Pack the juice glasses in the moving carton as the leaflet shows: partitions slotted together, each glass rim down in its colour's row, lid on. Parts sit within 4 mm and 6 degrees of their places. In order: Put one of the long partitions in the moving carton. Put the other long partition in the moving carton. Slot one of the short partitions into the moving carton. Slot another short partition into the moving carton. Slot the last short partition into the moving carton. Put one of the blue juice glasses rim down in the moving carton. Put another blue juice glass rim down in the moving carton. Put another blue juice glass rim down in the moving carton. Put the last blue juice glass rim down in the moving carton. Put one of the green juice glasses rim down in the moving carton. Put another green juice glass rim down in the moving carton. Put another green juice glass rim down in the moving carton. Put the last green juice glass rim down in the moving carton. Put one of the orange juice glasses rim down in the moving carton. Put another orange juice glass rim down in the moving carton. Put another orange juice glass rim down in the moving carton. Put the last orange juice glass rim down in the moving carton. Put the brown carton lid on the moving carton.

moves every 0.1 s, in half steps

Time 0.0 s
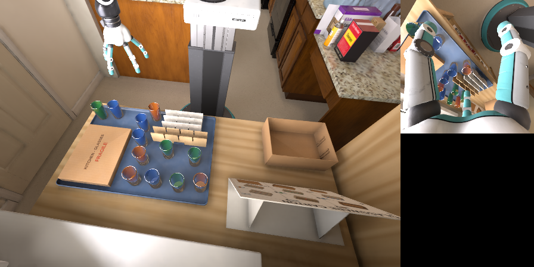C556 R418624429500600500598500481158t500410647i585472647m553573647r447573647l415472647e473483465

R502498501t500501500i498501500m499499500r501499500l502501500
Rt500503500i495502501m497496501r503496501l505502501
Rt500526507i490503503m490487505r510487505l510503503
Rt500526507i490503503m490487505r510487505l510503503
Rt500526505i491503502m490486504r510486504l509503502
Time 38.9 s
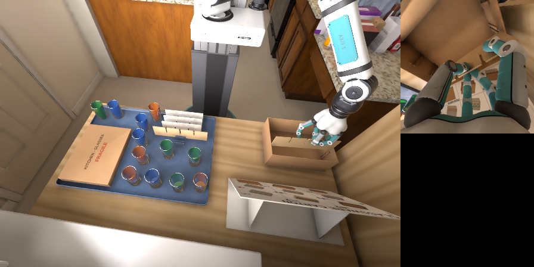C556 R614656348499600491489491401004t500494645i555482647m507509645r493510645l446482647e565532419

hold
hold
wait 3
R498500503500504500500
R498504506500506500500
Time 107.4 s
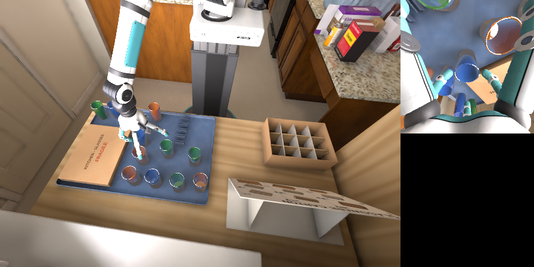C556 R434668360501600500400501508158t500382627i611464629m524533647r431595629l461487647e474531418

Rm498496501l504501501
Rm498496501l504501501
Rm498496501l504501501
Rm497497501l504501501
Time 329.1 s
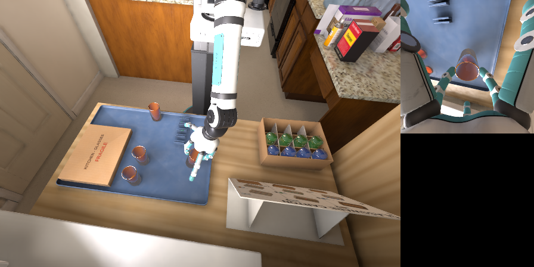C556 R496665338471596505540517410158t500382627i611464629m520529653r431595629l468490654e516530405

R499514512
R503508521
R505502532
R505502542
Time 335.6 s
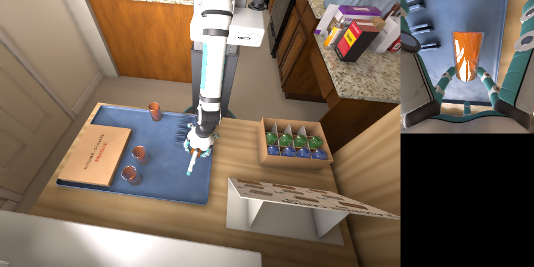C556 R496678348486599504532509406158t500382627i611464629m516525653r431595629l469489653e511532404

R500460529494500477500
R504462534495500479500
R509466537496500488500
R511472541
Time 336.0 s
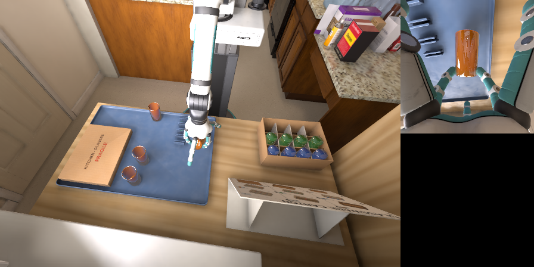C556 R497671355499600500533500406158t500382627i611464629m516525653r431595629l469489653e507523410

R513478545501500498500
R512484549
R512490549
R514496548503500499500
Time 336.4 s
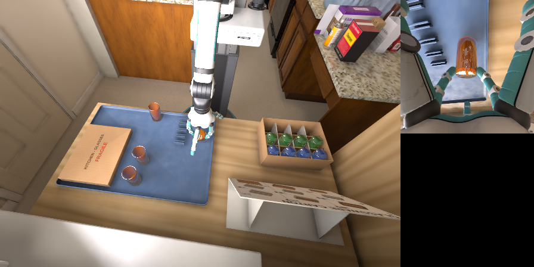C556 R501667366500600500533500406158t500382627i611464629m516525653r431595629l469489653e508516415

R511502544
R510506536
R506504526
R503500514
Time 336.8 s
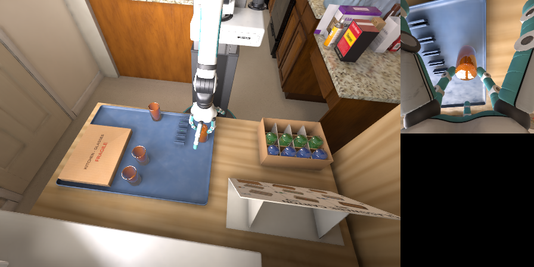C556 R503668372500600501533501406158t500382627i611464629m516525653r431595629l469489653e509514416

R499490504
R499476502
R499454502
R501436503
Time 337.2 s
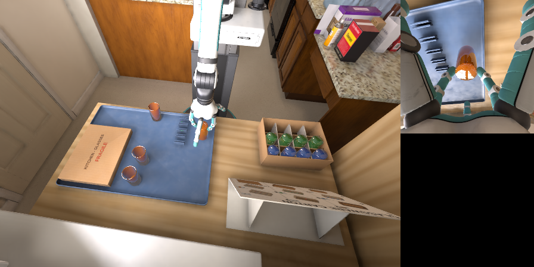C556 R503661372500600501533501406158t500382627i611464629m516525653r431595629l469489653e509511420

R513424502500498500500
R535422502501494498500
R571438502501486498500
R605460501500480500500
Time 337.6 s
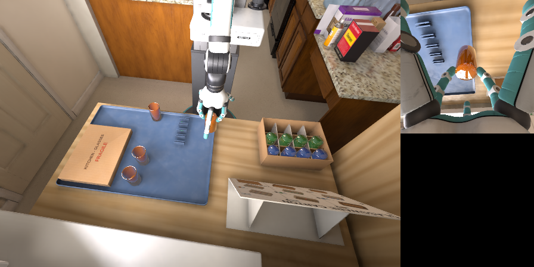C556 R514647373500600501540501408158t500382627i611464629m516525653r431595629l469489653e515502430

R624474502500476500500
R628480504500476500500
R626482503498476499500
R626484503499476497500
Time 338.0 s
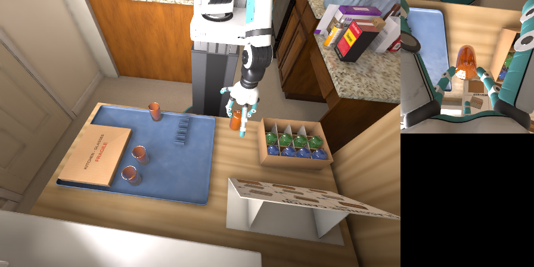C556 R539644373499600501554501416158t500382627i611464629m516525653r431595629l469489653e528500433

R626482503499476497500
R626482503499476497500
R626482503499476497500
R627484501499478497500
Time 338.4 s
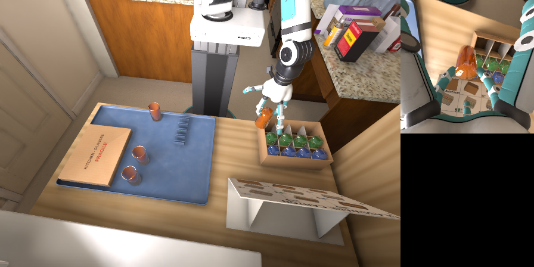C556 R570640373499600501570501428158t500382627i611464629m516525653r431595629l469489653e539501435

R626484503501478498500
R624482502501476498500
R624482502498476499500
R621484503498478499500
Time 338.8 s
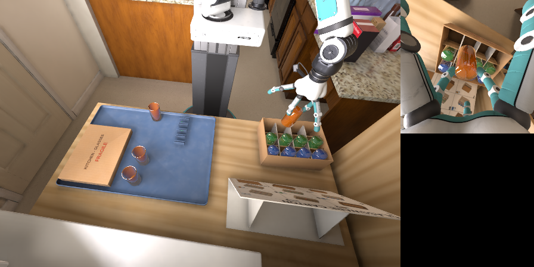C556 R598637373499600501581501441158t500382627i611464629m516525653r431595629l469489653e551506435

R603494505499480497500
R580508503499484497500
R544524503
R513532502
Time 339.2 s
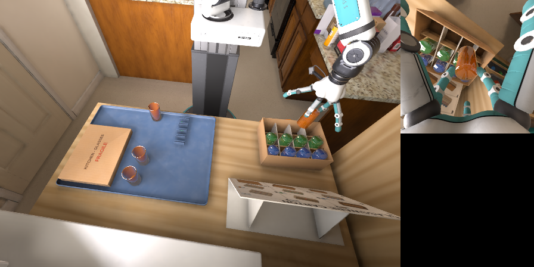C556 R613640373499600501586501449158t500382627i611464629m516525653r431595629l469489653e560512433

R497522501
hold
hold
hold
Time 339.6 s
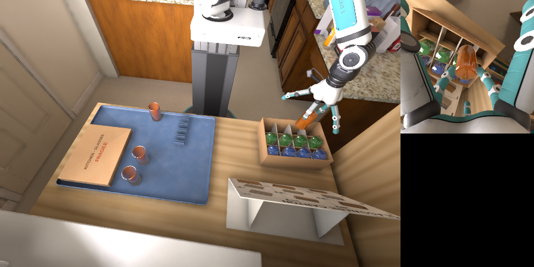C556 R612642373500600500586500449158t500382627i611464629m516525653r431595629l469489653e561514432

hold
R499498502500498500500
hold
hold
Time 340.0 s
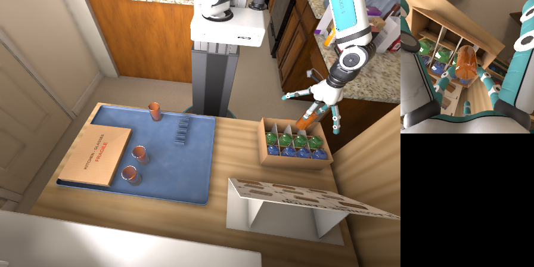C556 R612643373500600501586500449158t500382627i611464629m516525653r431595629l469489653e561514432

R498496503
hold
R498498503
R496504499498500499500
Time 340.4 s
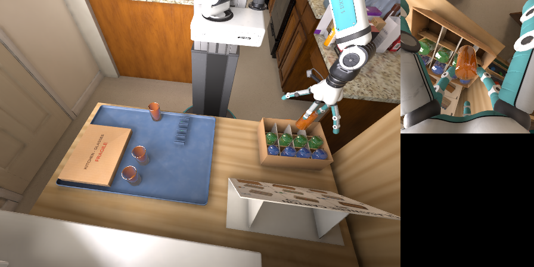C556 R612643373500600500586500449158t500382627i611464629m516525653r431595629l469489653e561514432

R493512496
R495520497
R497526501
R498526506
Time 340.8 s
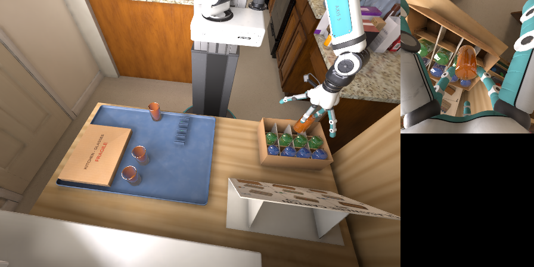C556 R612648372500600500586500449158t500382627i611464629m516525653r431595629l469489653e562516430

R499520509
R499510509
hold
hold
